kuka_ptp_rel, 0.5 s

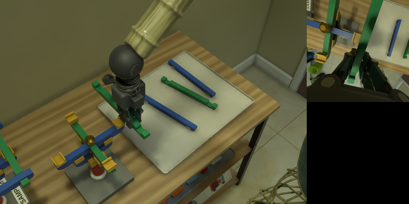R joints 133 5 43 100 -43 -53 90, 699 89 311, 1 0 -100, -50 -86 -1, 19. Torso joints 704. Base. Camera 420 650 1147, 22 -59 -78, -94 -34 0

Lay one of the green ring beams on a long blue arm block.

PTP_REL {A1 -0.98, A2 -1.92, A3 0.22, A4 -0.98, A5 0.15, A6 0.60, A7 1.65}
GRIP(9.5)
